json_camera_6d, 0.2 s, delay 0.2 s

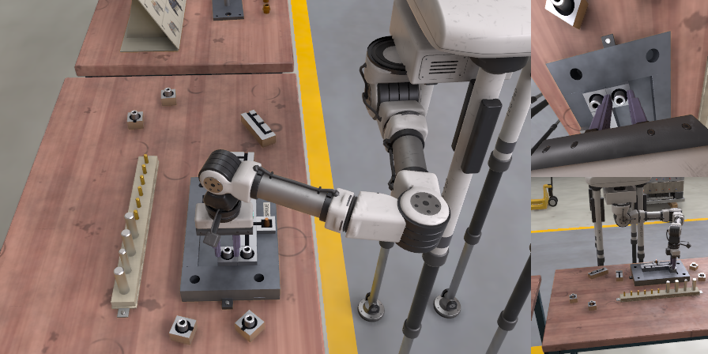R -80 151 1246, 1 72 70, -100 2 -1, 27. Base. Camera 1895, -1 -72 -70
{"arm": {"position": [-0.080, 0.151, 1.246], "rotation": [0.020, 0.699, -0.715, -1.000, 0.020, -0.009], "gripper": 0.027}, "base": [0.000, 0.000, 0.000]}

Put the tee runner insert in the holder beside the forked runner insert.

{"arm": {"position": [-0.079, 0.121, 1.238], "rotation": [-0.050, 0.696, -0.717, -0.999, -0.028, 0.042], "gripper": 0.027}, "base": [0.000, 0.000, 0.000]}
